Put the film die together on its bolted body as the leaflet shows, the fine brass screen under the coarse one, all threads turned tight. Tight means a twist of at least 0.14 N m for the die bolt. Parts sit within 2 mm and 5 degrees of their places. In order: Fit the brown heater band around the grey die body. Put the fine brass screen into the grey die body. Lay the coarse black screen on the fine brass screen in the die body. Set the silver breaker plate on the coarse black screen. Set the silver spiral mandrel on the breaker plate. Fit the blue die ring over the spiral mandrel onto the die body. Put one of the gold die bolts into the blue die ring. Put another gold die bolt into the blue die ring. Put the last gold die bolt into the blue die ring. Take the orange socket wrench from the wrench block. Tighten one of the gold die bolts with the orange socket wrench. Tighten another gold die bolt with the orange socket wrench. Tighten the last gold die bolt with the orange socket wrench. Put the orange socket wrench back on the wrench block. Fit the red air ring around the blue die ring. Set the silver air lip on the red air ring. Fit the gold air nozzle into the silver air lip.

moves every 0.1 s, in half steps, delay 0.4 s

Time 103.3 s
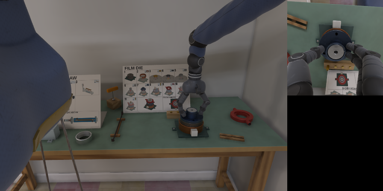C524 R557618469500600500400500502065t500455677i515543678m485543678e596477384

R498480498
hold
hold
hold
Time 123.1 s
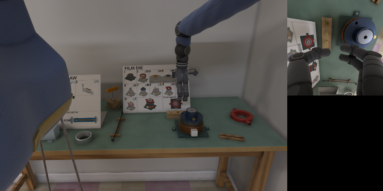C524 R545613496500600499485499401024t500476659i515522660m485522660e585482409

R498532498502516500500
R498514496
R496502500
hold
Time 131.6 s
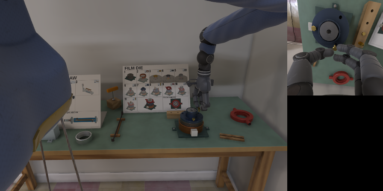C524 R569619475500600500492500600002t500485658i515513661m485506657e597493378

R496500500
R496500500
Re500496504
R498498498
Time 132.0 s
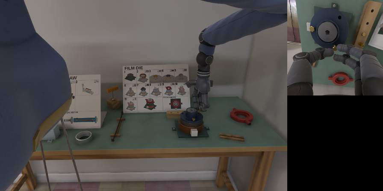C524 R569620475500600500492500600002t500485658i515513661m485506657e597493378

R498498498
R498500498
hold
R498500500
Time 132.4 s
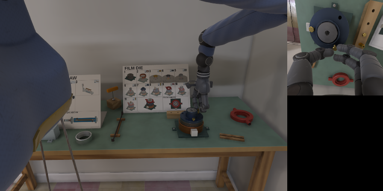C524 R569621475500600500492500600002t500485658i515513661m485506657e597493379

R498502500
R498504498
R498506498
R498506498
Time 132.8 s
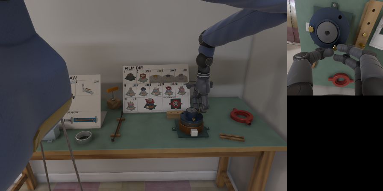C524 R569621475500600500492500600002t500485658i515513661m485506657e596493379

R496504498
R496502498
hold
hold
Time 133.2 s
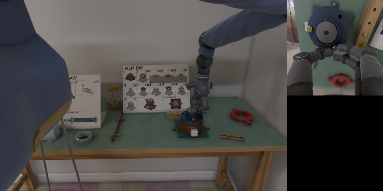C524 R569623475500600500492500600002t500485658i515513661m485506657e596493380

hold
Rt500503499i500496498
R498496498t500501500i500499500
Rt500499500i500501500m500501500
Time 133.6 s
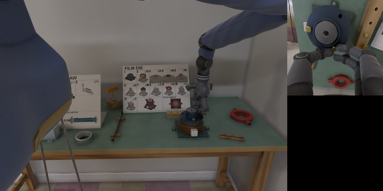C524 R569624475500600500492500600000t500486658i515511660m485506657e596494380

Rt500497499i500502499m500503500
Rt500496499i500504499m500505500
Rt500493500i500507500m500510501
Rt500493500i500509500m500512502
Ri500506500m500510502
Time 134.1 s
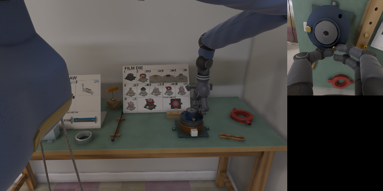C524 R569624475500600500492500600002t500485659i515513660m485506657e596494380

Rt500498500i500503500
Rm500503501
R498492498m500502501
R496478498
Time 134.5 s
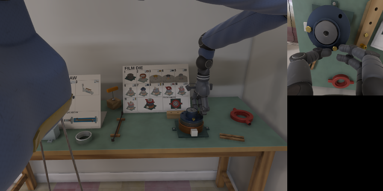C524 R569624475500600500492500600019t500477658i515521660m485518659e596494380

R496466498
R498466498
R498474500
hold
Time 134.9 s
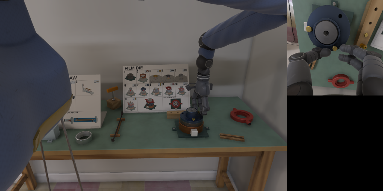C524 R569622475500600500492500600022t500477658i515521660m485521660e596493379

hold
hold
R498496498
R494496501500488500500t500499500i500501500m500501500
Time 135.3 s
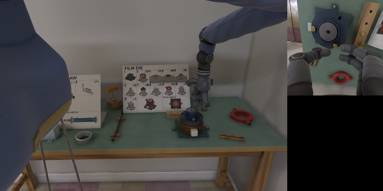C524 R569617475500600500492500600022t500477658i515521660m485521660e597492378

R487500515500458500500
R481504528500434500500
R481504532500426500500e486502543
R481504532500424500500e486496543
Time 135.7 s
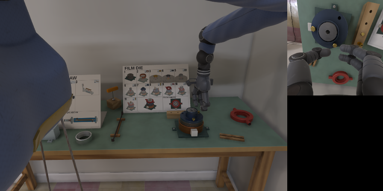C524 R569618475500600500488500599022t500477658i515522660m485521660e597492379

R479504530500424500500
R479504530500424500500
R479504530500422500500
R479504532502422500500
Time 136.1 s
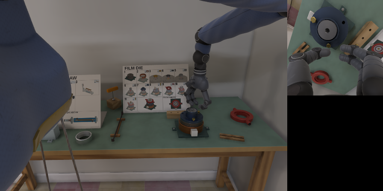C524 R565619482500600500439500579023t500476658i515522660m485522660e594491386

R481504532502424500500e485496539
R481504530500424500500e482494543
R479504532500424500500e480498544
R479506530500424500500e480500540
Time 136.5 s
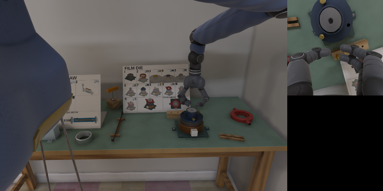C524 R561621489500600500405500532023t500476658i515522660m485522660e591492394

R479508528500424500500e481498538
R481510528500424500500
R481512528500424500500
R484516523502432500500
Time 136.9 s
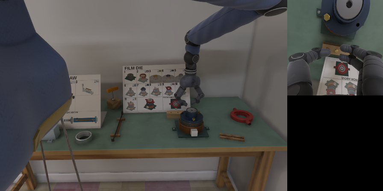C524 R557623497500600500403500474023t500476658i515522660m485522660e587490403

R491522511502454500500
R494522503500476500500
R496510500500490498500
hold
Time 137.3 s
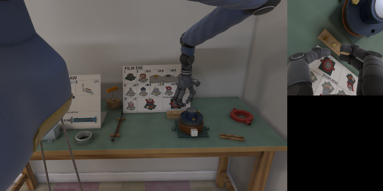C524 R554627503500600500432500427023t500476658i515522660m485522660e583490411

hold
R498496498
R498498498
R498502498
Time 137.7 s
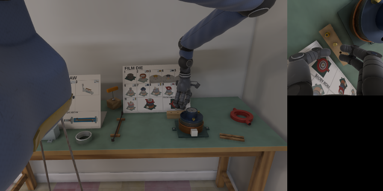C524 R553630504501600500441500419023t500476658i515522660m485522660e582491413

R498506498
R500508498
R500506498500498500500
R498506498
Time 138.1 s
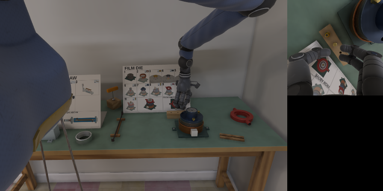C524 R553630503501600500440500420023t500476658i515522660m485522660e582491412

R498506498
R498506498
R498506498
R498508498
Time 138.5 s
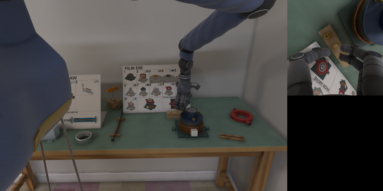C524 R553632503500600500441500419023t500476658i515522660m485522660e581493413

R496508498500498500500e493504509
R496506498
R498504500
R498508498
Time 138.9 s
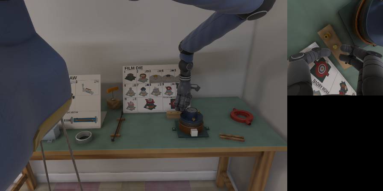C524 R554635503500600500441500419023t500476658i515522660m485522660e581494413

R498508498
R498506498
R498506498
R496506498
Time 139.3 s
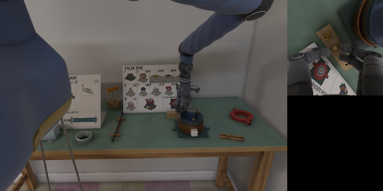C524 R553637503500600500442500419023t500476658i515522660m485522660e580494414

R498496498
Rt500500501i500500501m500501501
hold
hold
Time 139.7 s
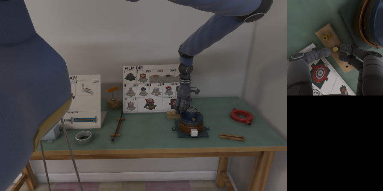C524 R553639503500600500442500419023t500476658i515522659m485522659e580495414

hold
hold
R496496500
R494496499
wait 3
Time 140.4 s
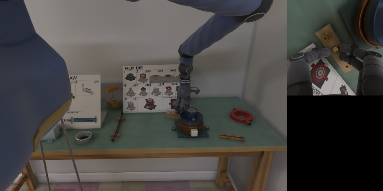C524 R553639503500600500442500419024t500476659i515522660m485522660e580495414

Rt500505500i500495500m500495500
hold
Rt500505500i500495500m500495500
R498498498t500503500i500495500m500495500
Rt500503500i500495500m500495500
